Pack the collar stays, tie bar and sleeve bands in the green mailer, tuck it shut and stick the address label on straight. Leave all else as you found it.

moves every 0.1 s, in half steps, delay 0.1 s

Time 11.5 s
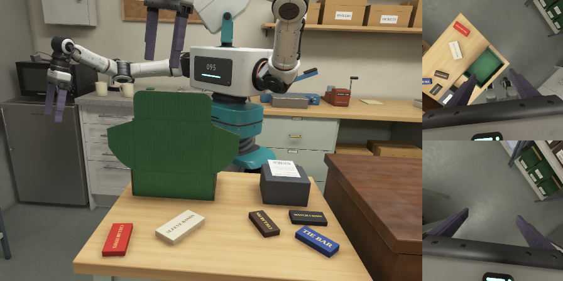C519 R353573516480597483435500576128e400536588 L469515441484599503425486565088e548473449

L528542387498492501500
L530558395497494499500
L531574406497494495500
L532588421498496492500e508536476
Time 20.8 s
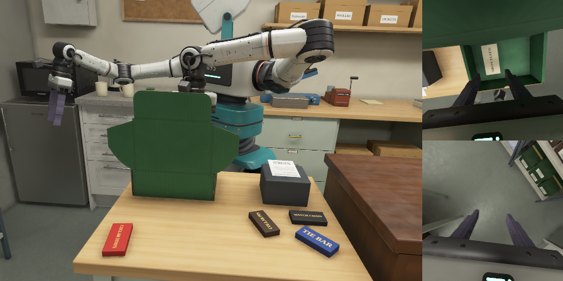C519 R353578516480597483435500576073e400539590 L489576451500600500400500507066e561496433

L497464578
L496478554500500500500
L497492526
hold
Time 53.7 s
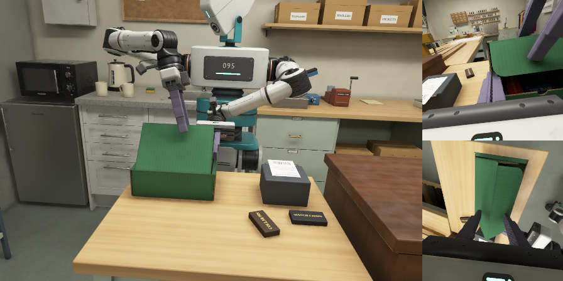C519 R484563453526592471506529596060e415503527 L504578449494521402400500506002e573530499

R500484513
R499484512 L500502500503500501512
R501490506
hold
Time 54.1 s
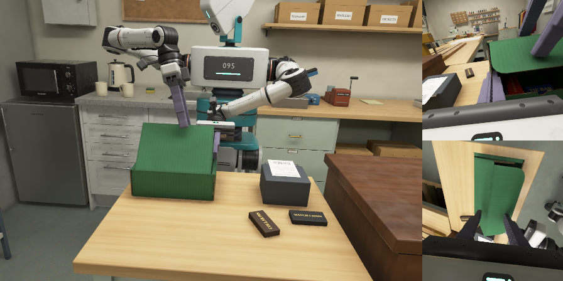C519 R484559455526592470506529595060e414501529 L504578449494522403400500506002e573530499

R500500500
hold
hold
hold
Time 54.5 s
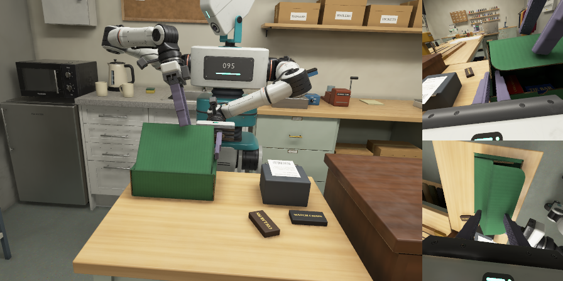C519 R484559456525592470506529595060e413501529 L504579449494522403400500506014e573530499

hold
hold
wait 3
L502498521
L504498547
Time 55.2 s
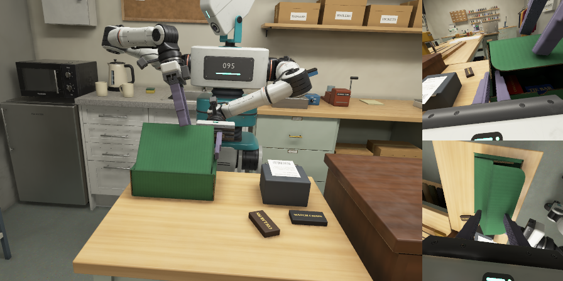C519 R484559456526592470506529595060e413501529 L504578449494523403400499506014e573530499

L504498556e487504502
L506498551e487504502
L522496529e513500498
L540496504e534492496
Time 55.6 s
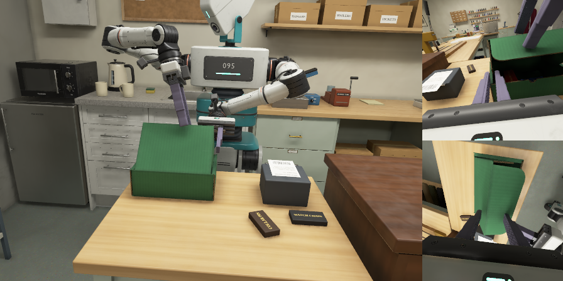C519 R484559456526592470506529595060e413501529 L505578461494523403400499506014e572531499

L549496491504498503500e547486496
L547498492509496504500e548486498
L538502492522492513500e552488501
L528506493534486523500
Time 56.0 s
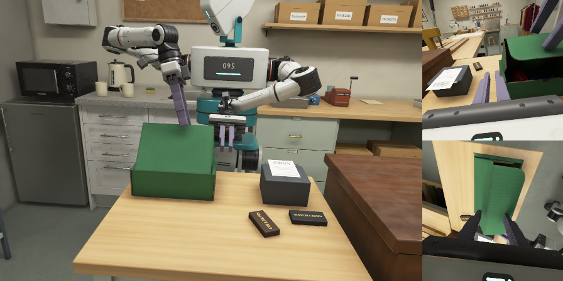C519 R484559456526592470506529595060e413501529 L515577460495528404400496504014e581529499

L524510490543480532500
L523512488548474538500
L522508486549470540500e547506508
L519508488549466540540e535506507
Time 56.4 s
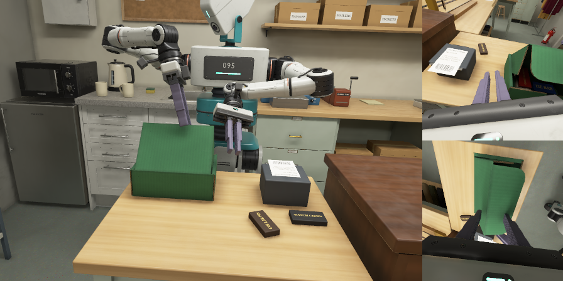C519 R484559456525592470506529595060e413501529 L521579458499558418406473482014e593530500

L515506486547462539540e521510505
L511506486546460537540e511512504
L504504485546460537540e505510502
L496502484545458536540
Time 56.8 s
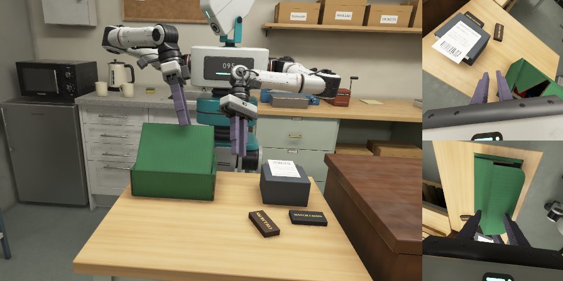C519 R484559456525592470506529595060e413501529 L524580454498583444427461444031e599532501

L489502483545456536540
L482502482546454533538
L478500482545454531500
L471498483545456527500
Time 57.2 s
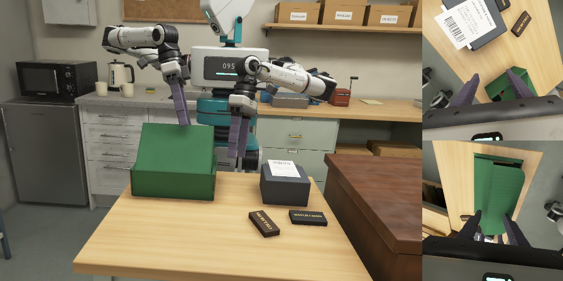C519 R484559456525592470506529595060e413501529 L521580451489596474462472412084e595534500

L471496483542462521500
L471496483536468518500
L471498483522480513500
L473498482511490508500
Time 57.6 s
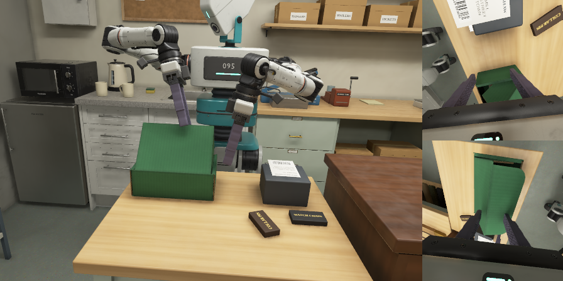C519 R484559456525592470506529595060e414501529 L514580447477597500491497400092e583533499

L485498488
hold
hold
L502502499500500500500
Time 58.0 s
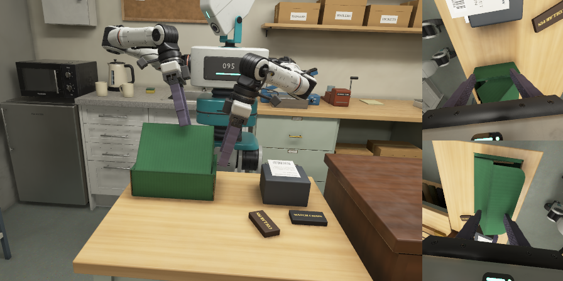C519 R484559456525592470506529595060e414501529 L511579445475597502493500400092e577532499

hold
L499500498
hold
hold
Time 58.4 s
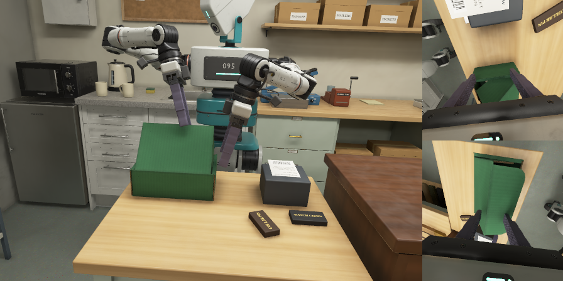C519 R484559456525592470506529595060e414501529 L511579445474597502493500400092e577532499

L491508500500498500500
L482518500
L485524501
L491524500
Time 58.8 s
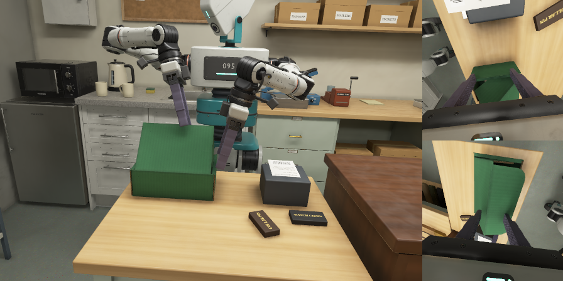C519 R484559456526592470506529595060e413501529 L509582445475597502494500400092e575532499

L496522500
R501504497 L498518501
R500514491502500499500 L500518500
R500526487506498499500
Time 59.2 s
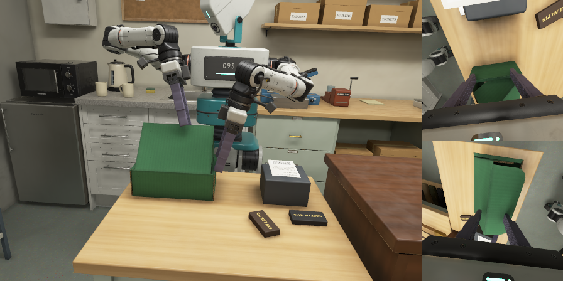C519 R484559456525592470506529595060e414501529 L508583445474596501494500400092e574534499

R500534482509498500500 L500518500
R500538482511500499500
R499536480517500498500
R499532480520500499500
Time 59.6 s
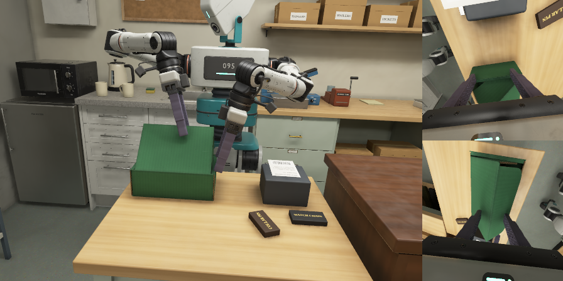C519 R484565453526594478506521598060e416505526 L508583445473596501494500400092e575534499

R500532487509500500500
R500532496494500501500e489504505
R499532503479500502500e465498524
R498532510470500502500e453498535
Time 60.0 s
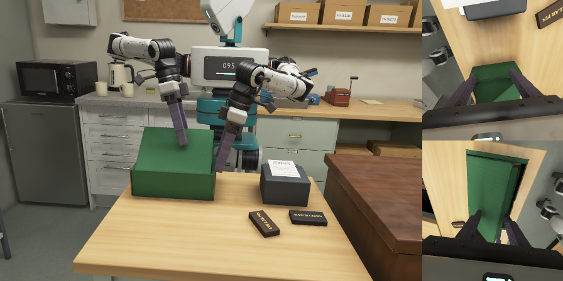C519 R484571452526594480506519598060e420507522 L508583445473596501494500400092e575534499

R498526514467500501500
R500520518473500500503
R502518521
R501522524506500499505
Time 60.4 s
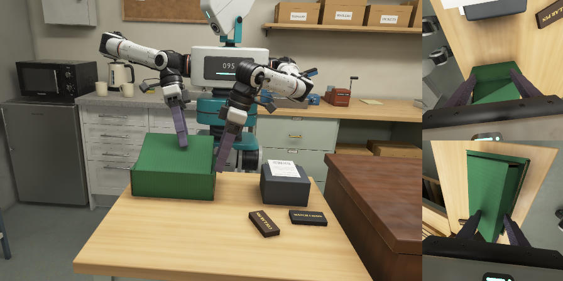C519 R484575455525588459506541591061e410507530 L508583445473596501494500400092e575534499

R501524520522500500500
R501522515533500499500
R501520511538500499500
R499518507539498498500
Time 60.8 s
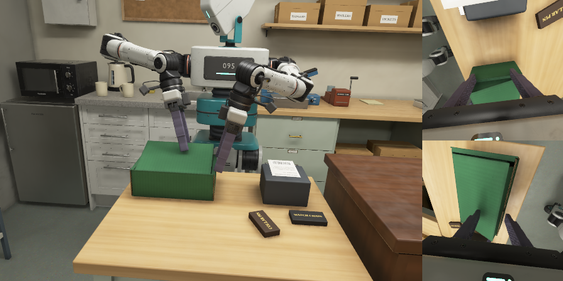C519 R484579459526593474506526596066e411508528 L508583445473596501494500400092e575534499

R502518504532498497500
R501518502523500497500
R503516501517500498500
R501516502513500500500
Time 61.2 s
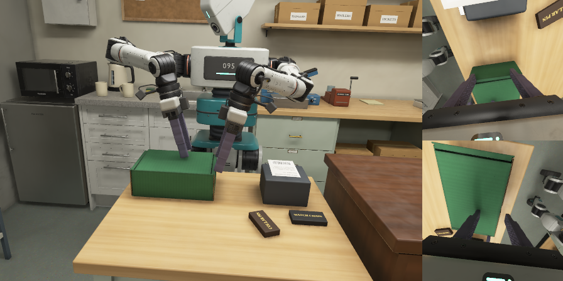C519 R484582460528596494506505600066e418511523 L508583445473596501494500400092e575534499

R500512500
R502508499504500498500
hold
hold
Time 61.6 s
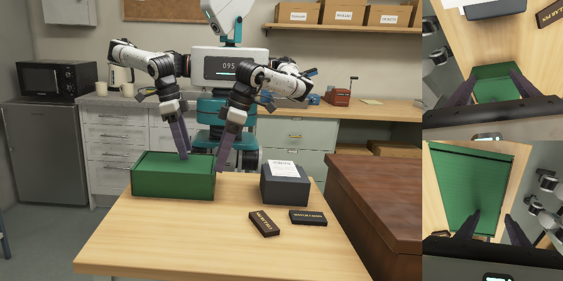C519 R484583460528596497506501600066e420512521 L508583445473596501494500400092e575534499

R500488500503500501500
R499466498503502501460
R499454489503510501460
R499458480503522501460
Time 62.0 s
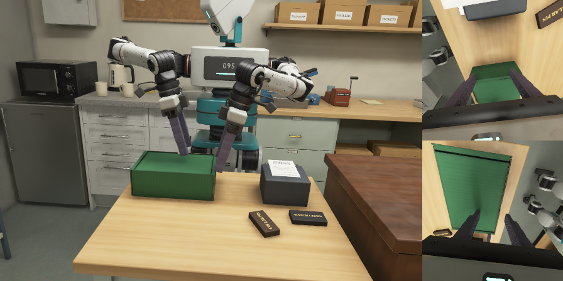C519 R484578460527596498508500600062e420511521 L508583445473596501494500400092e575534499

R494462462502536504460e522470495
R490464445502548504470e533470490 L500516500
R489470434502554504500 L504498500
R488478432501556502500 L506478499499500498460
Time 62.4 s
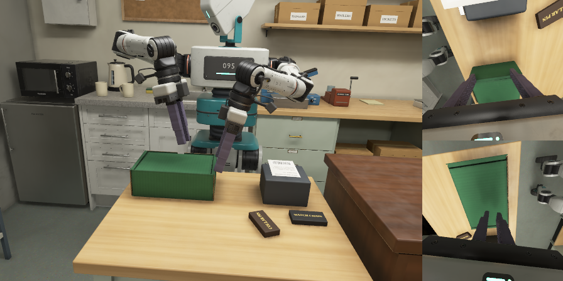C519 R483569450524597492537499593009e425505520 L508583445474596501494500400092e575534499

R488484437499556503500 L509462500494502496460
R490488445498550501500 L512458501488506495460e519476497
R492492457498536501500 L513468500479518490500
R493496468498522501500 L515480499469532487460
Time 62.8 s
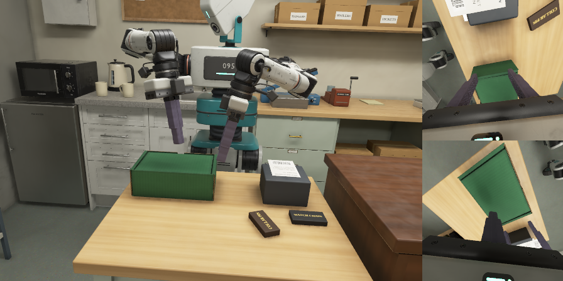C519 R480566437518597484570499572000e435503516 L511576445477597496490493401071e577531499

R497498481498510501500 L516486501461542481464
L517486503459548476500
L518486504461552472500
L521488507464552469500
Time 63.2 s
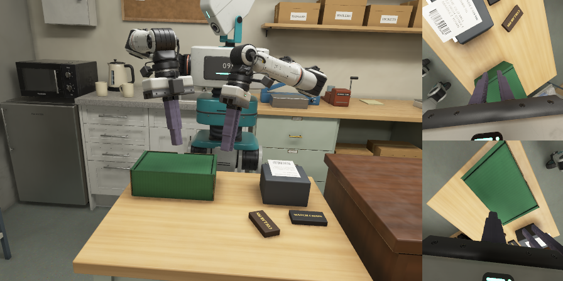C519 R480566434516597482575500566000e439504515 L514572446487595473456470416024e585529499

L524490508466550463500e526478503
L522490509469550460500e521476503
L522494512472550458500e517478503
L525498514474548457500e520480504
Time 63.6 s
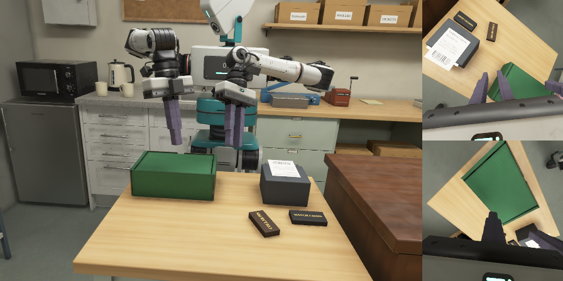C519 R480566434516597482575500567000e438503515 L519570448498587452419470449024e591525499

L523500515475548454500e515478504
L523500515477546454500
L522504518477546451500
L524508517479546450500
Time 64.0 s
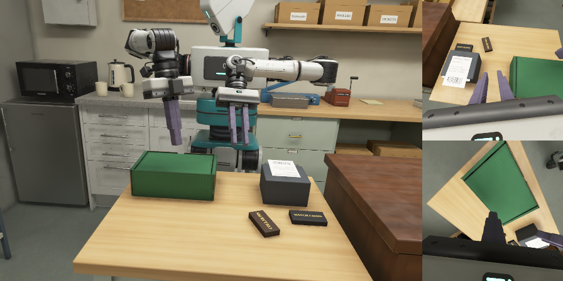C519 R480566434516597482575500567000e438504515 L524570451506575434401496486024e595521500

L525512519481544449500
L524514521481544449500e504478504
L523516520480542447500e502474504
L525518519479540446500
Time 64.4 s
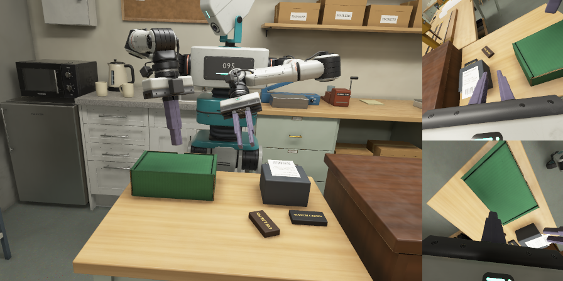C519 R480566434516597482575500567000e438504515 L530573455508561421408535518024e597517501

L528520520481540445500
L530520520481538445500
L534520519478536444500e489482501
L537520520477534442500e484482499
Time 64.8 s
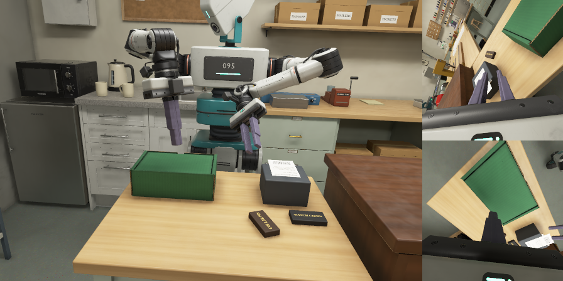C519 R480566434516597482575500567000e438504515 L536577460504544411440573533024e597513502

L540518518477532442500e478488500
L547516517477528445500e490502498
L555516515480524452500e521520501
L563516513484520463500e558536509
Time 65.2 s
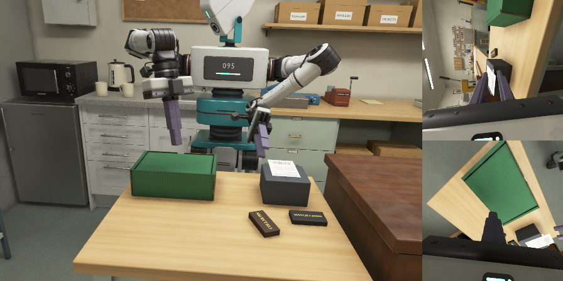C519 R480566434516597482575500567000e438504515 L545581464497527404485595527024e594511502

L559512511489512479500e585542518
L547506508495506489500e591540526
L526502503e562524520
L507500501e520510508
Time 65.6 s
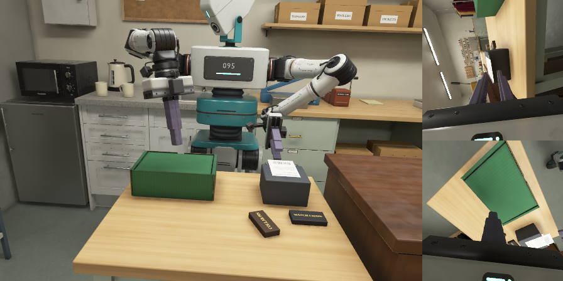C519 R480565434516597482575500567000e438504515 L557583466493521403502598521024e611519505

hold
hold
L498502487e511506504
L495504473e520514508
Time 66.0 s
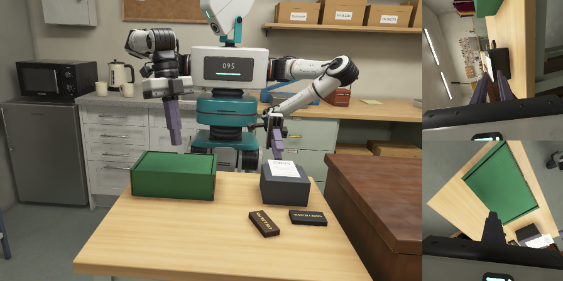C519 R480566434516597482575500567000e438504515 L557583466493521403502598521024e613520506

L494506462e523518511
L494504458e522518512
L494502462e518512509
L497500472e510506506
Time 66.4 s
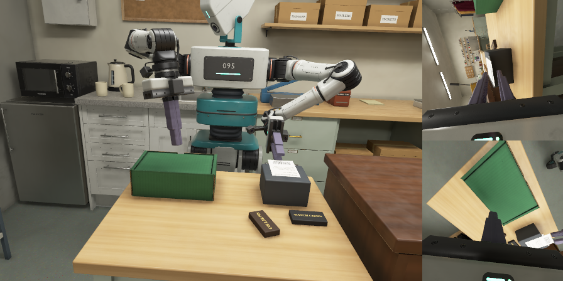C519 R480566434516597482575500567000e438504515 L556584457493521402502598521024e618523508

L499500485e509502504
hold
hold
L501500502500500500476
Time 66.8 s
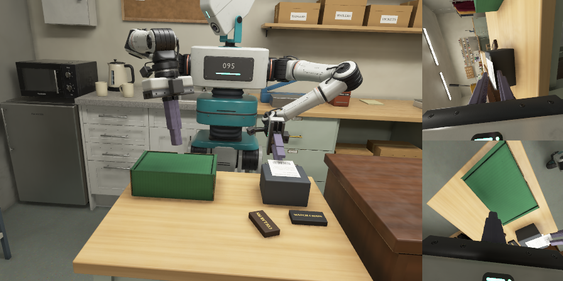C519 R480566434516597482575500567000e438504515 L556584454493521403502598521024e620524509

L500500500
hold
hold
hold
hold
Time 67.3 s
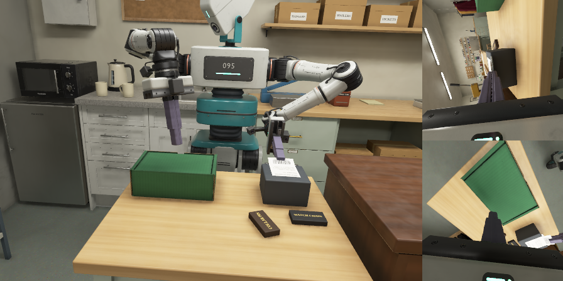C519 R480566434516597482575500567000e438504515 L556583454493520402501598520000e620524509

L501494511e513504507
L501480520e523510515
L502464530e530510520
L502458530e530508520
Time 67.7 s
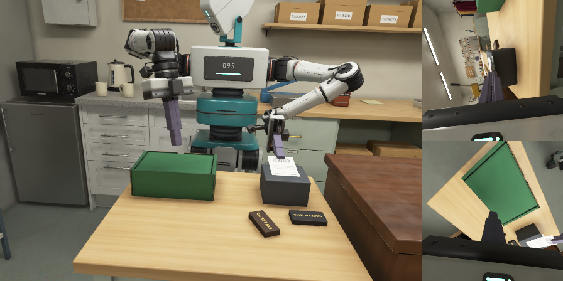C519 R480566434516597482575500567000e438504515 L556581456493521402502598521000e622525511

L497460524498500501500e523510515
L485464519e502516504
L453472508496500500500
L420480498491500500500
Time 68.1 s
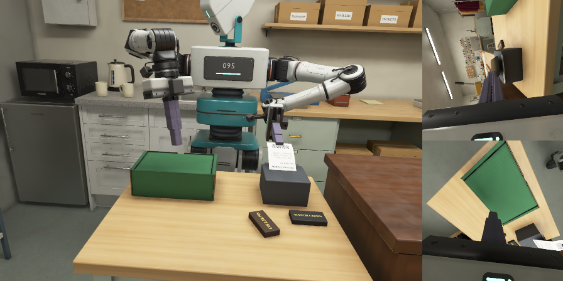C519 R480566434516597482575500567000e438504515 L555572462493521402501598521000e626527514

L399484491491500500500
L389486489494500501500e386518452
L389488489494500501500e387514463
L389490489e393516475
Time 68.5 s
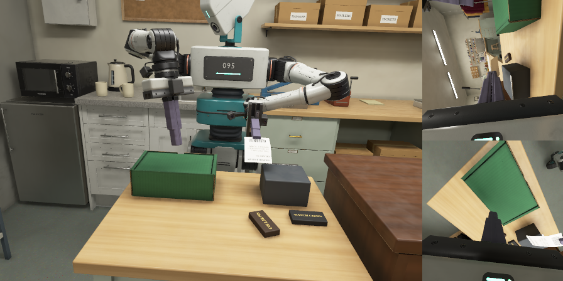C519 R480566434516597482575500567000e438504515 L534568460493515401501599515000e605532503

L388494487498502501500e394512486
L388494487498502501500
L388494487
L389498489
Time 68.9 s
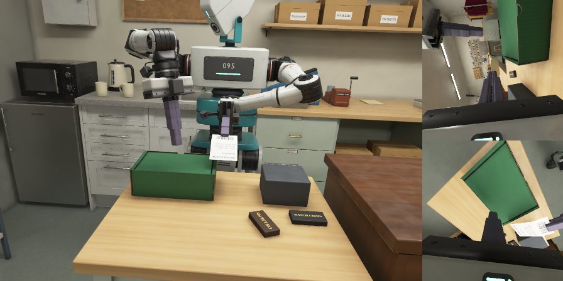C519 R480566434516597482575500567000e438504515 L509567457493513401501599513000e581536499

L390504491506500499500e403508516
L396512494515498499500e412504520
L419510496513500500500e431502519
L449506497e460502514
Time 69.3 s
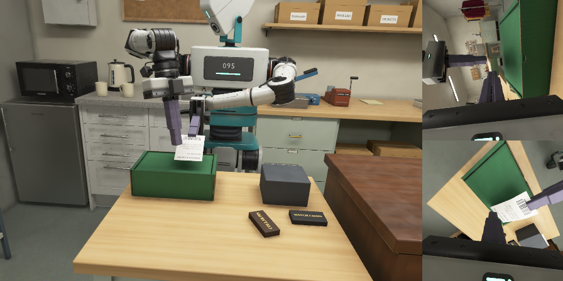C519 R480566434516597482575500567000e438504515 L485567455495518402501598518000e559538503

L476502497502502499500
hold
hold
hold
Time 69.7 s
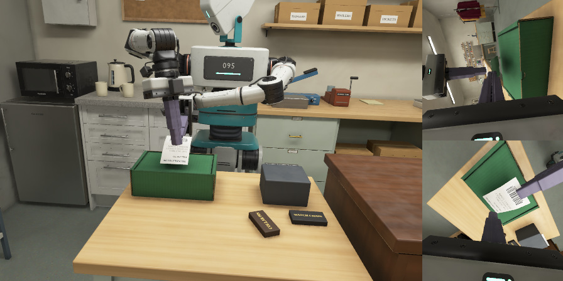C519 R480566434516597482575500567000e438504515 L478568455495521402501598521000e553538505

R500514500 L500512500
R498528501 L500526504
R498540501 L501536506
R498544501 L501538506
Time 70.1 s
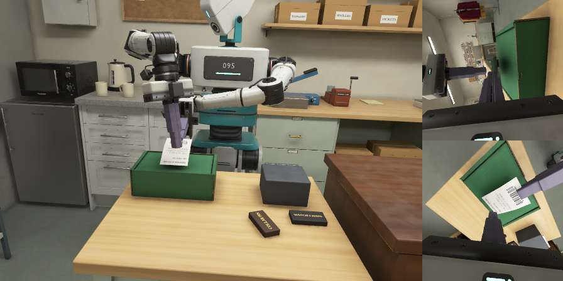C519 R479569434516597482575500567000e438505515 L478571455494521402501598521000e553540505

R498546501 L498536505
R496544500 L498528505
R496534500 L501518502
R500524500
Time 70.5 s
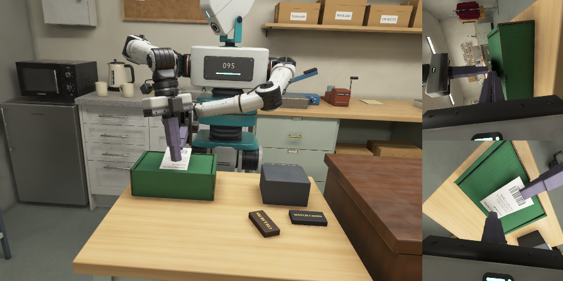C519 R479578434516597482575500567000e436509514 L478579457494521402501598521000e552545506

R501516502
R501512502
R500512500
R499514498 L500500500500500500514
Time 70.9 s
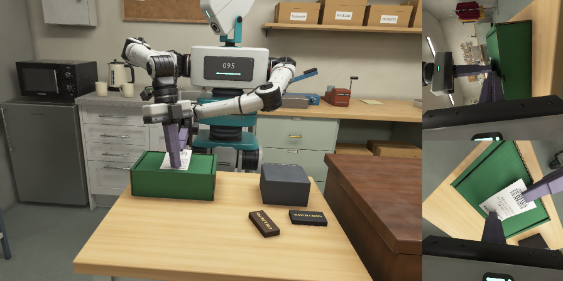C519 R479582435516597482575500567000e435511514 L478579457494521402501598521000e553545506

hold
hold
hold
hold
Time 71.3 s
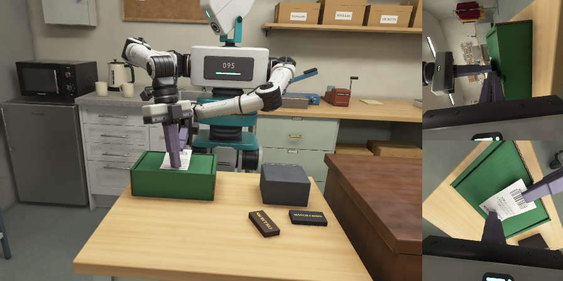C519 R479582434516597482575500567000e435511514 L478579457494521402501598521006e553545506

hold
hold
hold
hold
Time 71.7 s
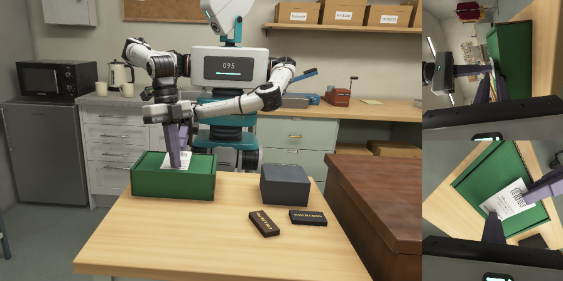C519 R479582434516597482575500567000e435511514 L478579457494521402501598521014e553545506

hold
L501500511
L501498524
L500496527
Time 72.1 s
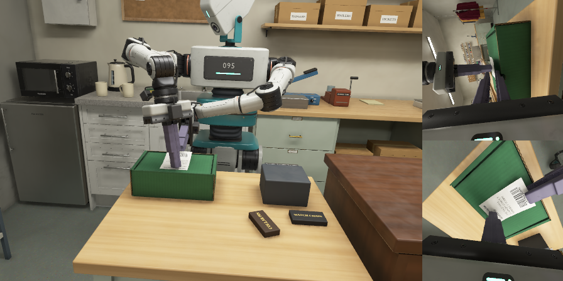C519 R479582434516597482575500567000e435511514 L479579459494521402501598521014e553545506

L500492522503500501486
L501486506506500499500
L501482484508500498500
L497488454506500499500e509480491
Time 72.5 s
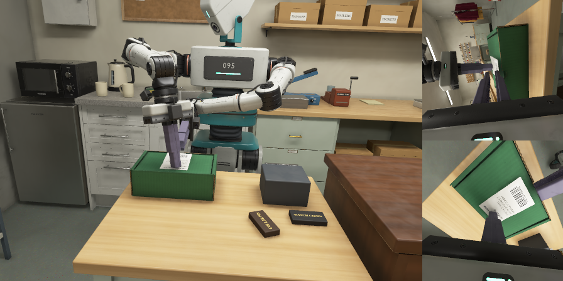C519 R479582434516597482575500567000e435511514 L479576462494524403502597523012e552545506

L495496433e505482493
L494504427503500501500
L495512433
L497522454
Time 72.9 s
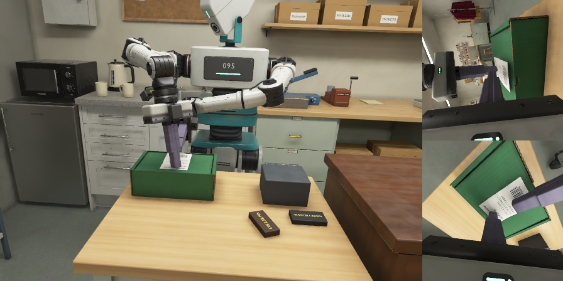C519 R479582434516597482575500567000e435511514 L478575448495526404501597526000e554541505

L499528476
L498526492
L499524503
L500516513
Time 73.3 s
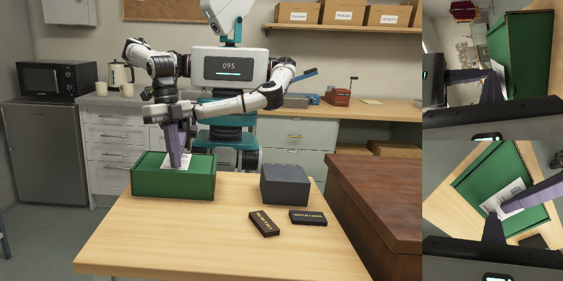C519 R479582434516597482575500567000e435511514 L477580444494526404501597526000e554544505

L501512524
L501514533
L502512535
L502512535
